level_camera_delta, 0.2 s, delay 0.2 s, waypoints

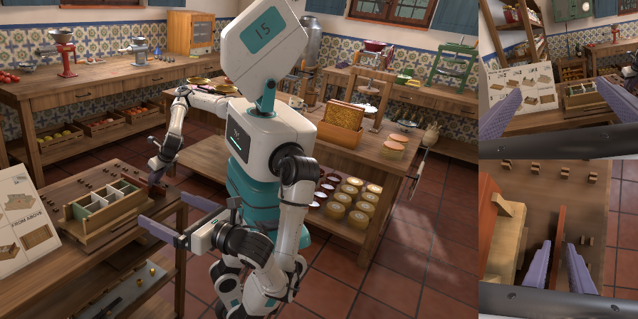R -291 799 1251, -36 90 24, 55 0 84, 26. L -128 504 680, -82 9 57, 57 2 82, 128. Base. Camera 853, 5 46 89, 99 -10 0

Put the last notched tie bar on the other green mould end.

R500491499500500500474 L500500501500499500500 B500500500
